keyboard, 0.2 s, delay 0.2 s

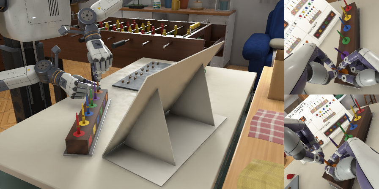R -172 375 944, 94 27 18, 19 0 -98, 0, tips 16 37 124, 16 54 126, 7 45 63, -10 43 56, -22 42 51. L -166 339 947, 1 100 1, -49 0 87, 0, tips 18 -40 124, 16 -55 125, 6 -45 63, -10 -42 56, -22 -42 51. Base. Camera 448, 0 40 92, 100 0 0

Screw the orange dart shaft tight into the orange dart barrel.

L> a2 e18
